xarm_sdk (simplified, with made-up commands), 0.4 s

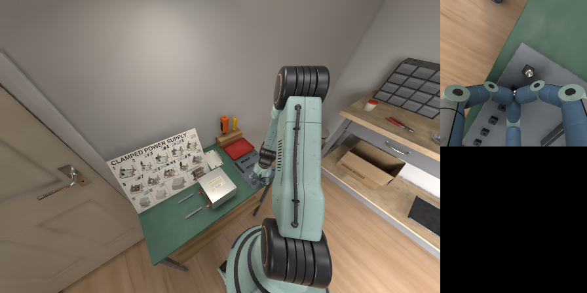R 270 -268 18, -1 0 -100, 100 0 -1, 4, tips 0 -9 132, 9 5 131, -8 4 132. Base. Camera 34 165 769, 56 -39 -73, -57 -82 0
arm.set_servo_cartesian([269.8, -267.7, 18.3, -179.6, 0.0, 90.0])
arm.set_gripper_position(21)
arm.move_thumb(0.0, -9.4, 131.5)
arm.move_index(9.4, 5.1, 131.3)
arm.move_middle(-8.2, 4.3, 131.6)
base.move(0.0, 0.0, 0.0)

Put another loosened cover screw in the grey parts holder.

arm.set_servo_cartesian([270.0, -269.0, 14.7, -179.6, 0.0, 90.0])
arm.set_gripper_position(0)
arm.move_thumb(0.0, -4.4, 128.7)
arm.move_index(0.4, 0.2, 123.8)
arm.move_middle(-1.7, 1.3, 126.8)
base.move(0.1, 0.0, 0.0)
